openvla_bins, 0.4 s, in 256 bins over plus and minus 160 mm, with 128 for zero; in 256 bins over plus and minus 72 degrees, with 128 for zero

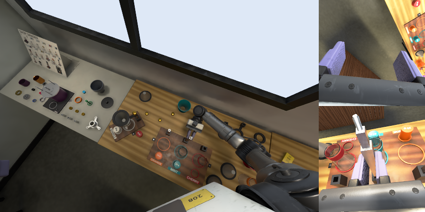R 193 196 780, -38 93 2, -92 -38 14, 15. L -438 172 297, 0 36 93, 94 -32 12, 94. Base. Head -20 69. Camera 962, 0 -36 -93

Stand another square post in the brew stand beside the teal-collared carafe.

129 129 133 127 128 129 1 128 128 128 128 128 128 255 128 128 128 128 128
